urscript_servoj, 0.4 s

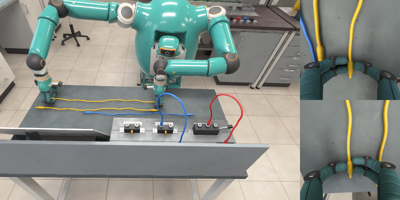R joints 51 100 -73 85 107 -59 -6, 349 -608 -1, 0 0 -100, 100 0 0, 10, tips 0 -15 129, 12 13 130, -12 13 130. L joints 86 22 -79 100 77 -86 96, 346 -50 -1, -1 2 -100, -100 -1 1, 10, tips 0 14 129, 12 -13 130, -12 -12 130. Torso joints 478. Base. Camera 1023 -128 704, -70 3 -71, 0 100 5
servoj([0.8900, 1.7499, -1.2717, 1.4798, 1.8637, -1.0340, -0.1008]) # right
rq_move(234) # right
set_thumb([0.000, -0.015, 0.129]) # right
set_index([0.012, 0.013, 0.130]) # right
set_middle([-0.012, 0.013, 0.130]) # right
servoj([1.4973, 0.3864, -1.3843, 1.7527, 1.3488, -1.4982, 1.6821]) # left
rq_move(236) # left
set_thumb([0.000, 0.014, 0.129]) # left
set_index([0.012, -0.013, 0.130]) # left
set_middle([-0.012, -0.012, 0.130]) # left
set_torso([0.478])
set_base([0.000, 0.000, 0.0000])

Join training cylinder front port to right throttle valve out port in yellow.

servoj([0.8884, 1.7483, -1.2726, 1.4783, 1.8655, -1.0312, -0.1034]) # right
rq_move(241) # right
set_thumb([0.000, -0.013, 0.129]) # right
set_index([0.012, 0.010, 0.130]) # right
set_middle([-0.012, 0.009, 0.130]) # right
servoj([1.4985, 0.3846, -1.3866, 1.7547, 1.3478, -1.5008, 1.6860]) # left
rq_move(235) # left
set_thumb([0.000, 0.015, 0.129]) # left
set_index([0.012, -0.012, 0.130]) # left
set_middle([-0.012, -0.011, 0.131]) # left
